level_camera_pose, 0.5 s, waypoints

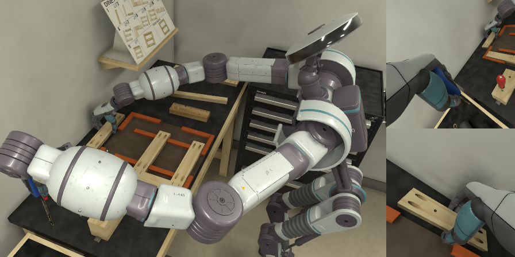R -399 1129 1256, 1 100 -1, -94 1 35, 62, tips 21 16 153, 30 97 155, 6 98 155. L -411 757 597, 1 100 -3, 65 -2 -76, 34, tips 28 -31 153, 29 -88 155, 6 -84 154. Base. Camera 1154, 2 66 75, 100 -3 0
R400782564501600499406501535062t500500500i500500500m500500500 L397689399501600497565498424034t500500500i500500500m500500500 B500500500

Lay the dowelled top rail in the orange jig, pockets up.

R400784564500600500406500535039t502515500i500491499m500496499 L397689400501600497565497424019t499465488i501525493m501513495
